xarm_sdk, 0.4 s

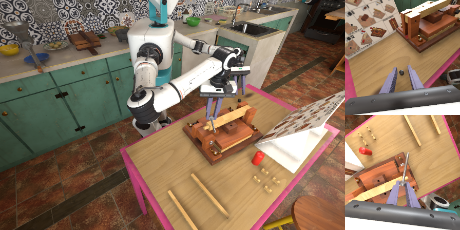R 339 -390 194, 1 0 -100, -100 -1 -1, 21. L 581 -24 72, 10 -68 -73, -99 -13 -2, 37. Base. Camera 200 -920 678, -4 73 -68, 100 7 1
right.set_servo_cartesian([338.8, -390.4, 193.8, -179.4, 0.1, -89.1])
right.set_gripper_position(137)
left.set_servo_cartesian([581.3, -24.0, 72.3, -178.4, -43.1, -83.6])
left.set_gripper_position(243)
base.move(0.0, 0.0, 0.0)

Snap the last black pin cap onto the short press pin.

right.set_servo_cartesian([338.7, -390.2, 194.1, -179.4, 0.1, -89.1])
right.set_gripper_position(1)
left.set_servo_cartesian([591.6, -37.5, 69.6, -179.7, -44.8, -80.7])
